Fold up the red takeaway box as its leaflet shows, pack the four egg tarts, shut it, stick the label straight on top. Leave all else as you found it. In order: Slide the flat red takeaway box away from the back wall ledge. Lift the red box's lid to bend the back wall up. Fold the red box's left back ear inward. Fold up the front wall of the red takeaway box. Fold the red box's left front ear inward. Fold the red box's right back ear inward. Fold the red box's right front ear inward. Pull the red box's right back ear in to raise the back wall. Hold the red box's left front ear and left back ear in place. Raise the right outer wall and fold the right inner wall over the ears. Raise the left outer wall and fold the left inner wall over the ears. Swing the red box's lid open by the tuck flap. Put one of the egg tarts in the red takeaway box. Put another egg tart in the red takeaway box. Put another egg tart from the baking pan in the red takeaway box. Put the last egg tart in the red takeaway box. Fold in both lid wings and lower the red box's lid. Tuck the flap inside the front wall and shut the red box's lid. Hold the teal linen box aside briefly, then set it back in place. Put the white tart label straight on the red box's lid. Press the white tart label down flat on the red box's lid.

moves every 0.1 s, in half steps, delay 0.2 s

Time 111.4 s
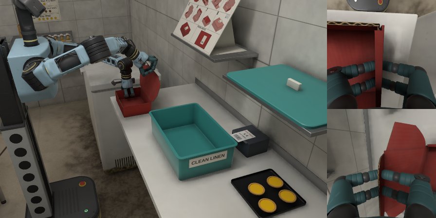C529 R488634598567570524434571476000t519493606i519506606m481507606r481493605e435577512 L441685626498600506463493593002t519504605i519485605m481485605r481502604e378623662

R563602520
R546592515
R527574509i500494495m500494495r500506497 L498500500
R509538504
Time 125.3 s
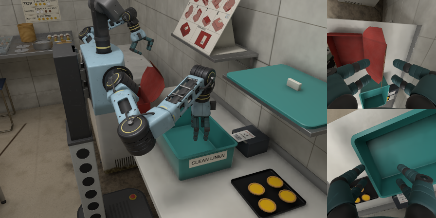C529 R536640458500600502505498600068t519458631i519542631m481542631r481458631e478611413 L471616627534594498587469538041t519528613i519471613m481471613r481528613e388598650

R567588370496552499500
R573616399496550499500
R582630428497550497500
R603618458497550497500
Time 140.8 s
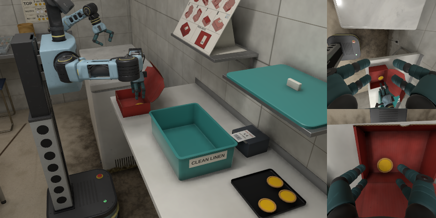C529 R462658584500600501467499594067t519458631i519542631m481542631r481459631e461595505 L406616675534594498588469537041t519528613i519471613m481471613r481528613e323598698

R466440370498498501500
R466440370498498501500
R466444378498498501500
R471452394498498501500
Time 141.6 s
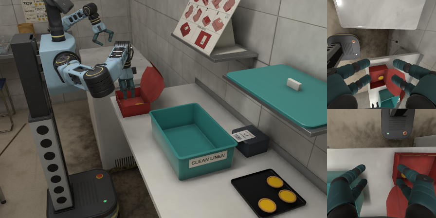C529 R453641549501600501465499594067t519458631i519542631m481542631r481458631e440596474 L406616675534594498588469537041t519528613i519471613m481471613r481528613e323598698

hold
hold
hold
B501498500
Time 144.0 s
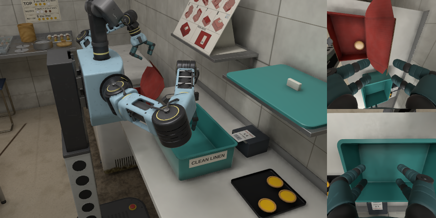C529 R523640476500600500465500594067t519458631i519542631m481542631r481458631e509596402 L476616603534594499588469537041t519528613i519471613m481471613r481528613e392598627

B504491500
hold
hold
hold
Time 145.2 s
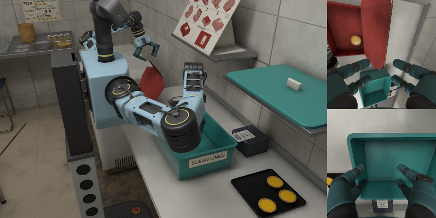C529 R526640472500600500464500593067t519458631i519542631m481542631r481458631e512596398 L479616600534594498588469537041t519528613i519471613m481471613r481528613e396598623

R558504376500466500500
R563512355500462500500
R563524345498458500500
R564546349499456498500
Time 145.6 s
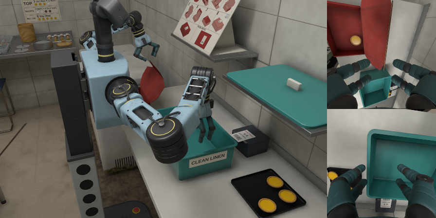C529 R535640456499600501449499586067t519458631i519542631m481542631r481458631e499601390 L479616600534594498588469537041t519528613i519471613m481471613r481528613e396598623

R565572362499454498500e431524481
R568604393497454497500
R574624426497454497500
R594624464497454497500
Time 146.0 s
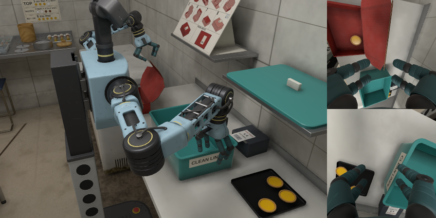C529 R546650435499600502430498572068t519458631i519542631m481542631r481458631e488604386 L479616600534594498588469537041t519528613i519471613m481471613r481528613e396598623

R615608492497454497500
R639578514499454498500
R652550526499456498500
R655524532499458496500
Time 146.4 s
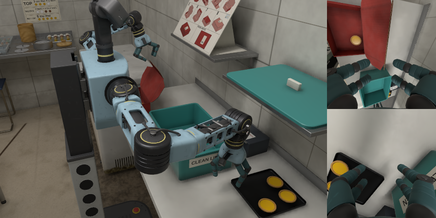C529 R562667431499600501415499552068t519458631i519542631m481542631r481458631e499603390 L479616600534594499587469537041t519528613i519471613m481471613r481528613e396598623

R650508535499460496500e621492592
R639496537499464496500e607492599
R627490536499466496500e594494602
R602488529499472496500e574500591
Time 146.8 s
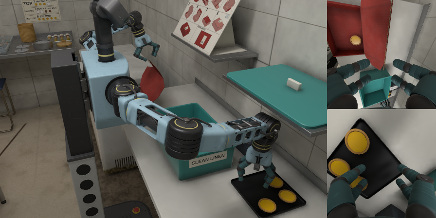C529 R586670436498600500405498533068t519458631i519542631m481542631r481458631e518602403 L480616600534594499588469537041t519528613i519471613m481471613r481528613e396598623

R577490523499480496500e554502573
R549492516501486496500e535502550
R529494509
hold
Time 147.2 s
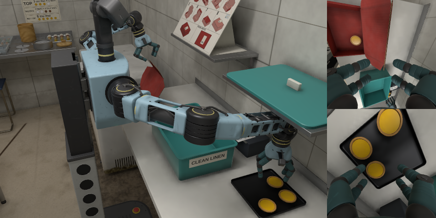C529 R600669440499600500402499520068t519458631i519542631m481542631r481458631e528602416 L480616600534594498588469537041t519528613i519471613m481471613r481528613e396598623

hold
hold
hold
hold
hold
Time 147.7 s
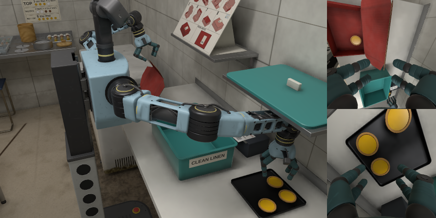C529 R602669440500600500402500518068t519458631i519542631m481542631r481458631e529602418 L479616600534594498588469537041t519528613i519471613m481471613r481528613e396598623

hold
R498498501
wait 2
R500520500t500505500i500495500m500495500r500505500
R502542499
R502556499t500505500i500495500m500495500r500505500
R502554499t500505500i500495500m500495500r500505500
R500542500t500505500i500495500m500495500r500505500
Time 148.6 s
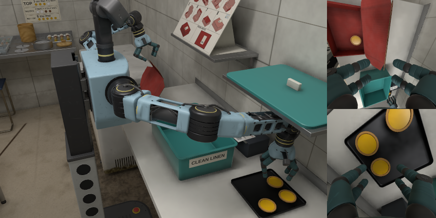C529 R602672440500600500402500519060t519462631i519538631m481538631r481462631e530604419 L479616600534594498588469537041t519528613i519471613m481471613r481528613e396598623

R498528500t500505500i500495500m500495500r500505500
R498516500t500505500i500495500m500495500r500505500
R498510500t500505500i500495500m500495500r500505500
Rt500505500i500495500m500495500r500505500
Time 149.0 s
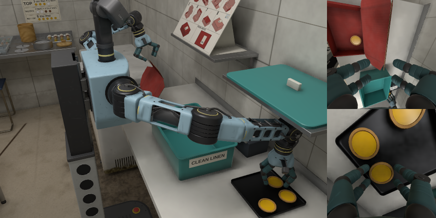C529 R602679440500600500402500518049t519468631i519533631m481533631r481467631e530607420 L480616600534594498588469537041t519528613i519471613m481471613r481528613e396598623

Rt499500500i500499500m500499500r500505500
R498504500t500502499i500496499m500496499r500503499
Rt500505499i500493499m500492499r500506499
hold
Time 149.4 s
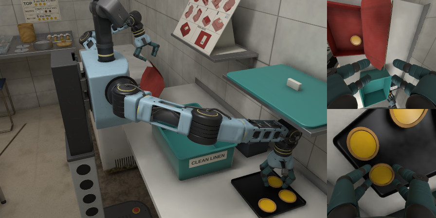C529 R602680440500600500402500519044t518471631i519530631m481531631r481471631e530607420 L479616600534594498588469537041t519528613i519471613m481471613r481528613e396598623

Rm500493499
Rm500494499
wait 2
R498476500
R498452500
R492434498500502500500
R477434494500506500500
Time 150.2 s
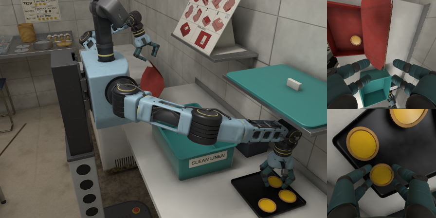C529 R602679440500600500402500518040t519472631i519529631m481529631r481472631e530606420 L480616600534594498588469537041t519528613i519471613m481471613r481528613e396598623

R444452484500514500500e463472441 Le500500500
R410474473500522500500
R379492466500530502500
R357498460500536502500
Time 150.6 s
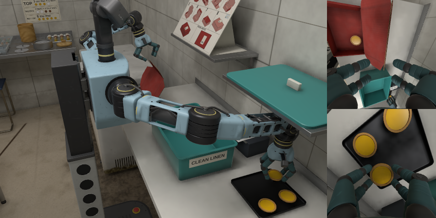C529 R598670439501600500403501523040t519473631i519528631m481528631r481472631e525602411 L479616600534594498588469537041t519528613i519471613m481471613r481528613e396598623

R343498459501540502500
R335492461501542502500
R329478466501544502500
R331456474501546502500
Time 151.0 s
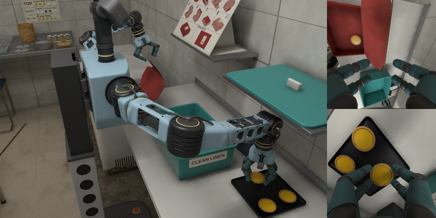C529 R577669433501600500409501541039t519473631i519528631m481528631r481472631e507603394 L479616600534594498588469537041t519528613i519471613m481471613r481528613e396598623

R346422499500548502500
R368392527500548502500e414516474
R392374560499548504500
R410370587501548504500
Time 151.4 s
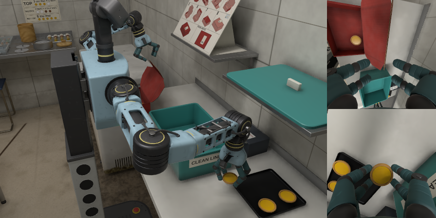C529 R552661430502600500421501562039t519473631i519528631m481528631r481472631e487604385 L479616600534594498588469537041t519528613i519471613m481471613r481528613e396598623

R422390615501548504500
R429416637501546504500
R432450650499546504500
R438478651500542502500
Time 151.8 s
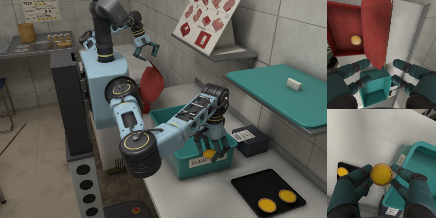C529 R538642444501600500440501580039t519473631i519528631m481528631r481473631e492603387 L479616600534594498588469537041t519528613i519471613m481471613r481528613e396598623

R446500633501536502500
R457510607503528503500
R470510569503518503500
hold
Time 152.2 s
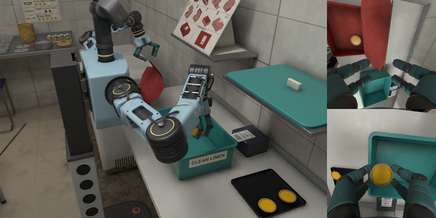C529 R529639466501600499459502591039t519473631i519528631m481528631r481473631e509597396 L480616600534594499588469537041t519528613i519471613m481471613r481528613e396598623

hold
R495502503502502500500
hold
R498500500
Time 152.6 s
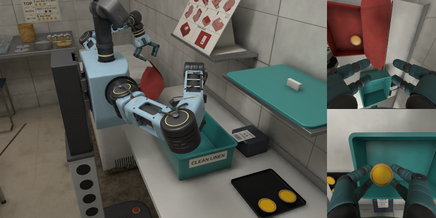C529 R527640472500600500464500593039t519473631i519528631m481528631r481473631e512597398 L479616600534594498588469537041t519528613i519471613m481471613r481528613e396598623

hold
B498504500
B493511500
B488520500
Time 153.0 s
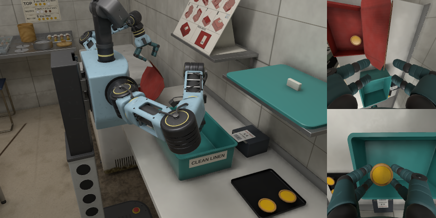C529 R526640473500600500465500593039t519473631i519528631m481528631r481473631e512597399 L479616600534594499588469537041t519528613i519471613m481471613r481528613e396598623

B484527499
B480534499
B476541500
B473547500
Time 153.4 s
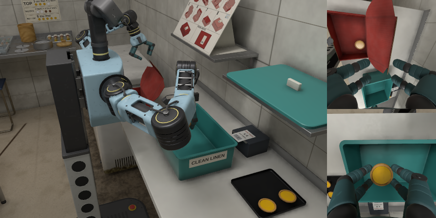C529 R516640480500600500465500594039t519473631i519528631m481528631r481473631e502597406 L469616608534594498588469537041t519528613i519471613m481471613r481528613e385598631

B470551499
B468555499
B466558499
B465560499
